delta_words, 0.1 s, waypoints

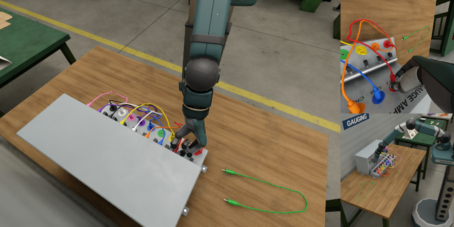R 11 460 170, -67 64 -38, 74 59 -33, 2, tips 16 35 125, 16 59 125, 7 44 66. Camera 1447, -1 83 55, 100 1 0

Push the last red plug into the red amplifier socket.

R left 1 near 2 tipaway 0 close 2t500505499i500494498m500500500
